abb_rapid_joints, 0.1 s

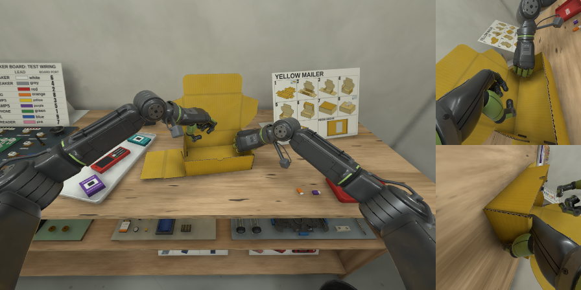R joints 64 31 -58 79 76 -54 -80, 644 -105 22, 69 0 -72, -14 98 -14, 5, tips 14 38 124, 21 58 125, 4 57 125, -13 55 122, -27 54 109. L joints 77 33 -65 89 77 -54 -8, 593 49 118, 26 -15 -95, -51 82 -27, 10, tips 17 -29 106, 18 -65 108, 7 -43 74, -10 -40 66, -21 -39 59. Torso joints 291. Base. Head 0 39. Camera 107 1 471, 78 0 -63, 0 -100 0
T_ROB_R: MoveAbsJ [64.1,31.4,-58.0,78.8,76.4,-54.3,-80.3], vmax, fine, tool0;
T_ROB_R: g_MoveTo 4.6;
T_ROB_R: Set_thumb [14.5,37.7,124.4];
T_ROB_R: Set_index [20.7,57.8,124.6];
T_ROB_R: Set_middle [4.4,56.7,125.1];
T_ROB_R: Set_ring [-12.8,54.8,121.7];
T_ROB_R: Set_little [-26.9,53.9,108.7];
T_ROB_L: MoveAbsJ [77.1,33.4,-65.0,88.7,77.2,-54.1,-8.0], vmax, fine, tool0;
T_ROB_L: g_MoveTo 10.0;
T_ROB_L: Set_thumb [17.0,-29.2,106.3];
T_ROB_L: Set_index [17.5,-64.9,108.1];
T_ROB_L: Set_middle [6.6,-43.4,73.8];
T_ROB_L: Set_ring [-9.7,-40.0,66.1];
T_ROB_L: Set_little [-21.2,-39.0,59.4];
Set_torso [291.2];
Set_base [0.0,0.0,0.0];
Set_head [0.1,38.9];

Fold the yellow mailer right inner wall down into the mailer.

T_ROB_R: MoveAbsJ [62.4,32.1,-58.0,79.6,75.4,-51.8,-81.5], vmax, fine, tool0;
T_ROB_R: g_MoveTo 0.0;
T_ROB_R: Set_thumb [16.6,56.3,117.5];
T_ROB_R: Set_index [20.4,50.7,122.2];
T_ROB_R: Set_middle [4.5,51.6,123.0];
T_ROB_R: Set_ring [-12.5,52.3,120.8];
T_ROB_R: Set_little [-27.7,53.6,108.5];
T_ROB_L: MoveAbsJ [77.1,33.3,-65.1,88.6,77.3,-54.1,-8.1], vmax, fine, tool0;
T_ROB_L: g_MoveTo 36.0;
T_ROB_L: Set_thumb [17.6,-8.0,122.2];
T_ROB_L: Set_index [16.4,-88.8,124.2];
T_ROB_L: Set_middle [4.6,-56.3,105.6];
T_ROB_L: Set_ring [-10.7,-44.9,92.7];
T_ROB_L: Set_little [-20.7,-39.0,74.4];
Set_base [-0.1,0.0,0.0];
Set_head [0.2,39.1];
